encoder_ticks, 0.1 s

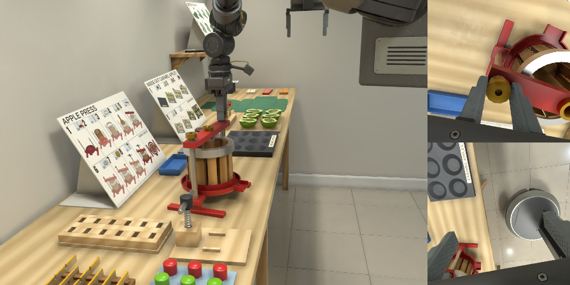R joints 144 49 -128 123 -77 31 -137, 420 -360 442, 0 0 -100, -92 -40 0, 110. L joints 108 -8 -133 79 -47 25 -166, 557 12 225, 0 0 -100, -25 97 0, 29. Torso joints 815. Base. Camera -46 1069 511, 49 -82 -29, -86 -50 -5
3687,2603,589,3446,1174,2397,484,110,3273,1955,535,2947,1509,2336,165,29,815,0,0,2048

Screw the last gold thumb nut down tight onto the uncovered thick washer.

3687,2604,588,3445,1173,2397,484,110,3272,1954,534,2946,1509,2337,164,44,815,0,0,2048
